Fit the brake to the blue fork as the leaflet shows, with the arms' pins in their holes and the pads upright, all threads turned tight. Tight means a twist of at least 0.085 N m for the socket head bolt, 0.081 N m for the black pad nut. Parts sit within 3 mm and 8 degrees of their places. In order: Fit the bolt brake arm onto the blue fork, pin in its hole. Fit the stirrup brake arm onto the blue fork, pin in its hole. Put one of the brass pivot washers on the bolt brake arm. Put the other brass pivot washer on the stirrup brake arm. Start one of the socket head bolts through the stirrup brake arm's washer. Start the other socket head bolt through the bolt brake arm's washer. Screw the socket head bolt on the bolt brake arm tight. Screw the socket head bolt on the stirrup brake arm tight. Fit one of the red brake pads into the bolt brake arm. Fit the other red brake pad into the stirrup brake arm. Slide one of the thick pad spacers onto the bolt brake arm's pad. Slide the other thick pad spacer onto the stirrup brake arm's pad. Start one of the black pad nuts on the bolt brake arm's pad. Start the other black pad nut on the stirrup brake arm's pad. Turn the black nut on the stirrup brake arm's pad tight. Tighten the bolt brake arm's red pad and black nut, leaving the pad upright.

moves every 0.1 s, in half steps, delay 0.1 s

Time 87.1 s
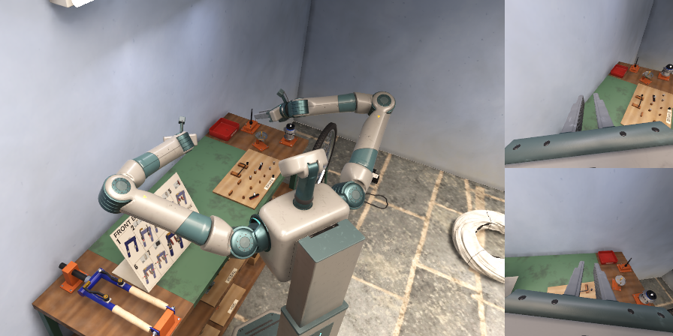C541 R527791682439556556568500573023e650747641 L440791631482556580597500522023e410748497

B532457457
B525467465
B516479476
B507491489
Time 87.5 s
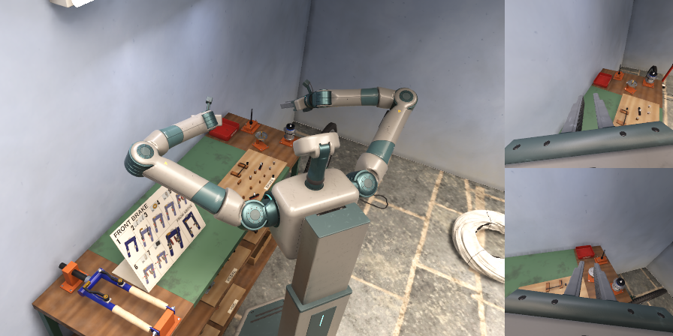C541 R556791704446556563576501565023e674747650 L464791664490557582599500511023e419748536

hold
hold
hold
hold
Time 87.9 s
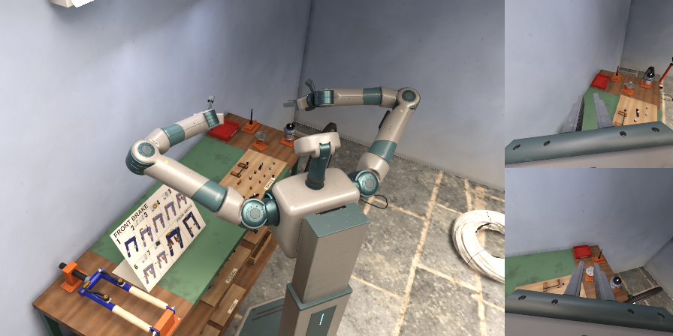C541 R557790704447556564576500564023e678746651 L464790665492556582599500511023e420748541

hold
hold
hold
hold
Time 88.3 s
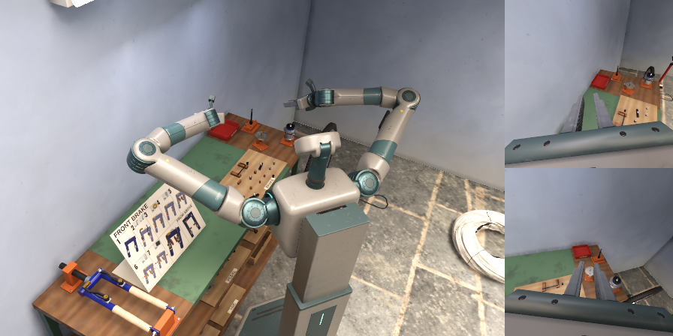C541 R558791705447556563577500564023e678747651 L465791666492556582599500510023e420748542

L513516498494504500500
R501498498 L530540503485508502500
L555572510474514505500
L573596514464520508500e535478586
